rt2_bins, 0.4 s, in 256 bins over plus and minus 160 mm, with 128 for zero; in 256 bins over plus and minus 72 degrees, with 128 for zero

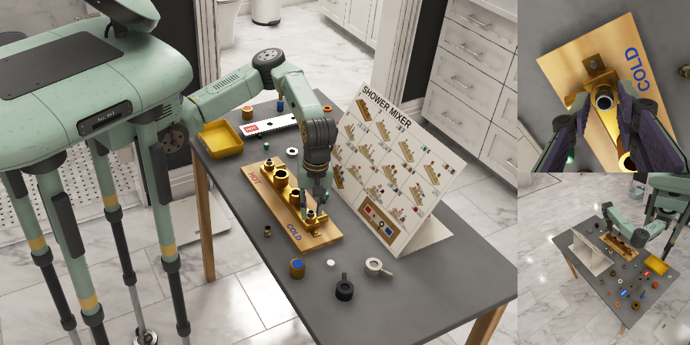R 395 -391 82, 0 0 -100, -71 70 0, 28. Base. Camera -396 -980 1022, 55 54 -64, 70 -71 0

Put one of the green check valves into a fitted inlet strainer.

0 128 128 134 128 128 128 196 128 128 128
